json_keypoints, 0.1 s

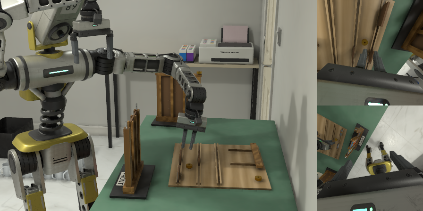R 340 31 489, 0 0 -100, 0 -100 0, 110. L 389 388 104, -11 -13 -99, -65 -74 17, 20. Base. Camera 1604 -609 762, -78 55 -30, 58 81 -1
{"right": {"points": [339.6, 30.5, 609.0, 339.7, 95.7, 489.1, 339.6, -34.3, 488.9]}, "left": {"points": [402.0, 403.9, 222.1, 375.9, 373.7, 107.2, 401.6, 403.1, 100.4]}, "base": [0.0, 0.0, 0.000]}

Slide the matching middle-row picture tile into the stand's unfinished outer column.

{"right": {"points": [339.7, 30.5, 608.9, 339.8, 95.7, 489.0, 339.7, -34.3, 488.9]}, "left": {"points": [389.8, 438.7, 213.9, 372.1, 418.6, 95.3, 398.1, 448.4, 93.0]}}
